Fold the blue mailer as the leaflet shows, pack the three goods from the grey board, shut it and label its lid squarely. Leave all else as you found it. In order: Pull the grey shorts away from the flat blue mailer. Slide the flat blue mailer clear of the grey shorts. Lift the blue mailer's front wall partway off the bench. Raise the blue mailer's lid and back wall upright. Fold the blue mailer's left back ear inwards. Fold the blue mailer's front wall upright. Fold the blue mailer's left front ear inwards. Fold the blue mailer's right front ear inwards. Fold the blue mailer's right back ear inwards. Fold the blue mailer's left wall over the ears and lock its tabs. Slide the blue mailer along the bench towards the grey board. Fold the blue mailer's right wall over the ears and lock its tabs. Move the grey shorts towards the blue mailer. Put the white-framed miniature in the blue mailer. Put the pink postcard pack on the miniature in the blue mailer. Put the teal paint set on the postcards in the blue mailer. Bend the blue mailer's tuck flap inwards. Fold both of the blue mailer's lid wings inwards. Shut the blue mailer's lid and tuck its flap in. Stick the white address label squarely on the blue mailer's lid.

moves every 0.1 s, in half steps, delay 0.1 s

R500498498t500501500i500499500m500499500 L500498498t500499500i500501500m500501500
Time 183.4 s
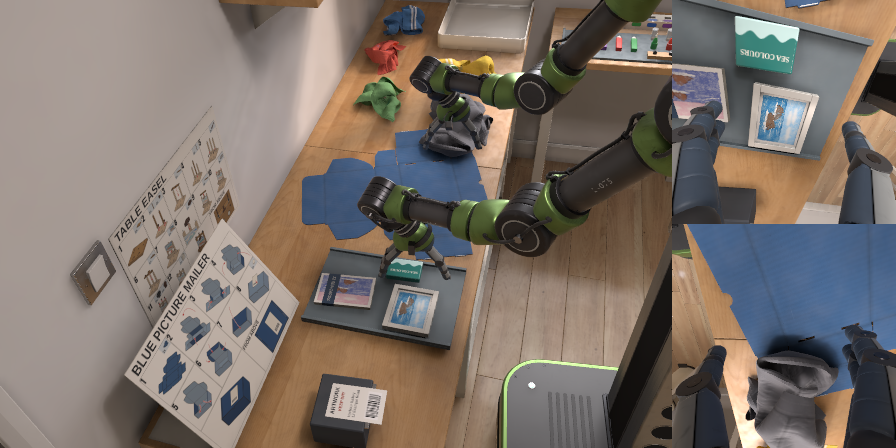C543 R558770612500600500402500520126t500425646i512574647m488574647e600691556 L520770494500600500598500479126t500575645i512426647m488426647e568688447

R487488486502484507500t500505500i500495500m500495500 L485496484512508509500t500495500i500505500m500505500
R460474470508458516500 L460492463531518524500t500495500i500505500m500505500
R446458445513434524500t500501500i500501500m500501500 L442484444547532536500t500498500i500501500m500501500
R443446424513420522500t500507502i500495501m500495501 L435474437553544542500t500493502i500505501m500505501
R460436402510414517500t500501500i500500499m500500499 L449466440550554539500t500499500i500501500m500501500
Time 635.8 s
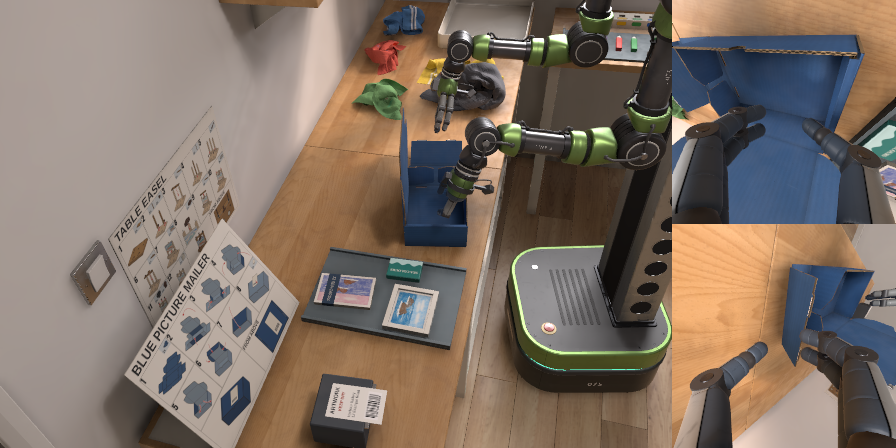C543 R553772639473567431510431428036t500473646i512526646m488526647e654719647 L544767552473586543472536411040t500529645i512472646m488472646e649719536

L451590539506500468500
L452602519500500467500
L461594507498500473500
L477574502498500483500
L490556500
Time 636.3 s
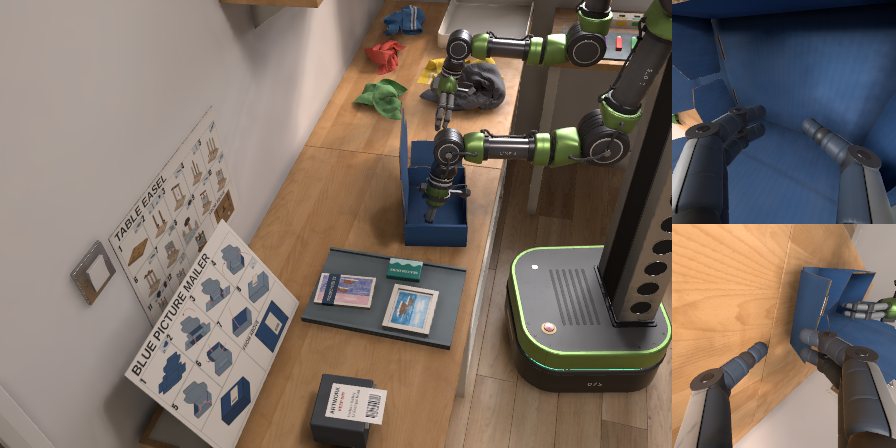C543 R554774642473567431510430429036t500473646i512526646m488526647e654719647 L535783562490587548480545413040t500529645i512472646m488472646e630717539

R504498501 L498538500
L502524500498500500500i500500501
Lt500505502
Lt500508503
Lt500510504
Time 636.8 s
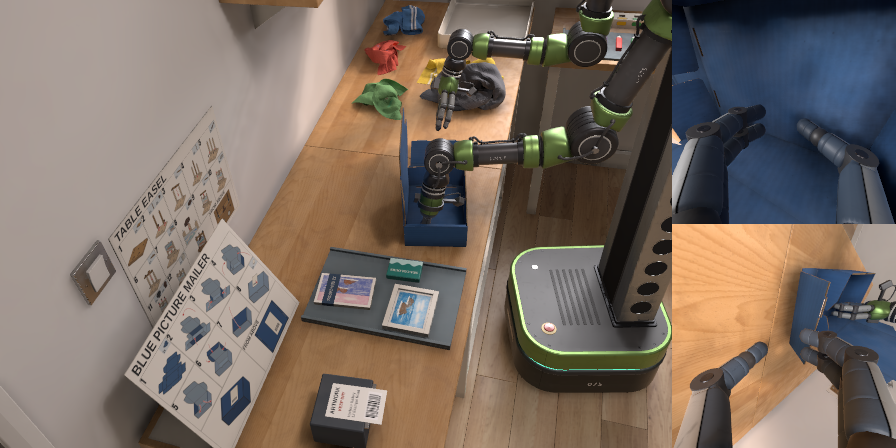C543 R554774642473567431510430429036t500473646i512526646m488526647e654719647 L533789561492588546481544412033t500523643i512472647m488472646e624715539

Lt500512504
Lt500513504
Lt500515504
Lt500516504
R498500501 Lt500517505
Lt500518505
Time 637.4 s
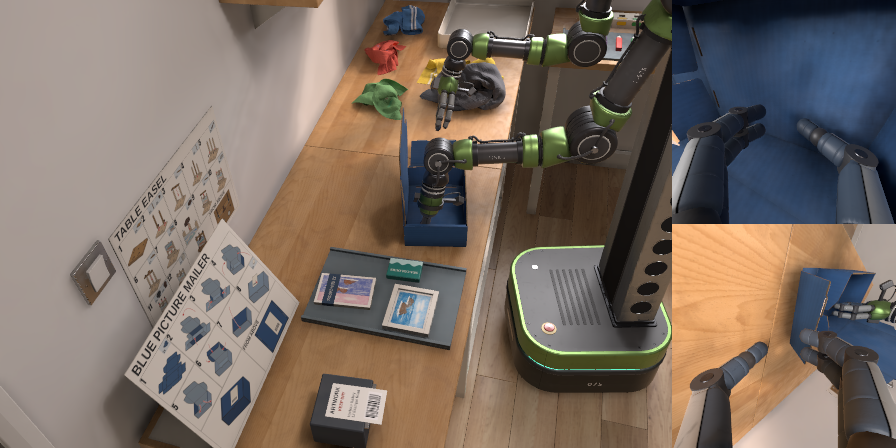C543 R554774642473567431510430429036t500473646i512526646m488526647e654719647 L533789561492589545481543412034t500523644i512472647m488472646e624715539

Lt500519504
Lt500520504
Lt500521504
L505520503t500522504
R499502496t500503500i500497500m500497500 Lt500522503
R498518485496500501500t500505499m500496499 Lt500523503
R499538471492500500500t500502500i500498500m500498500 Lt500524503
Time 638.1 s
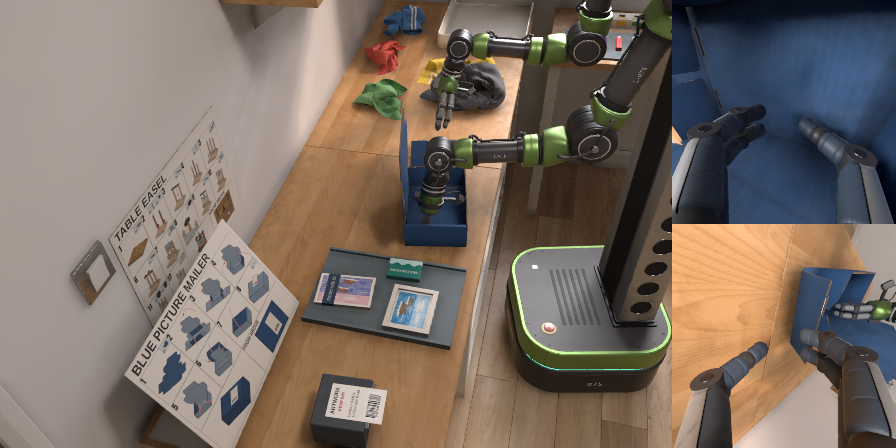C543 R554774643473567431510430429035t500474646i512525646m488525647e654719647 L533788562492589545481543412036t500525645i512472647m488472646e624715540

R499552461489498501500m500499500
R499554454489498501500 Lt500525503
R496544452489498501500 Lt500526502
R494534451489498501500
R495520464 Lt500527502
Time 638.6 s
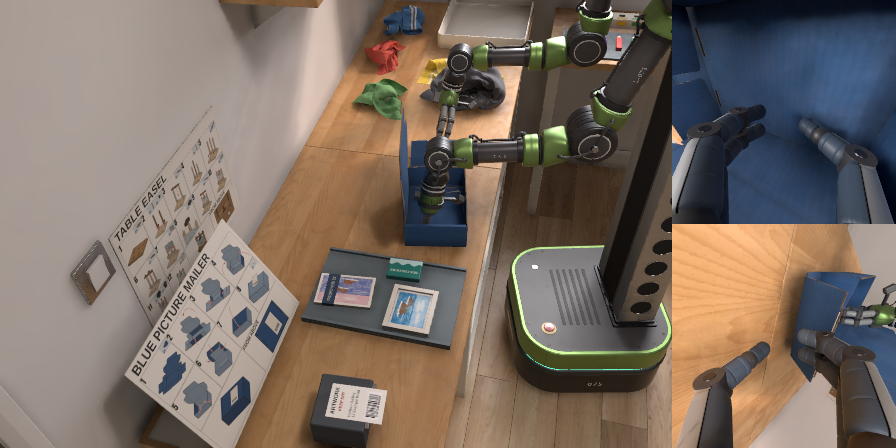C543 R554782635473562426511426434030t500476646i512523646m488523647e653719647 L533788562492589545481543412036t500526645i512472647m488472646e624715540

Lt500527502
Lt500528502
hold
Lt500528502
Lt500529502
hold
R497500497 Lt500530502
R495502497
R495502495 Lt500530501
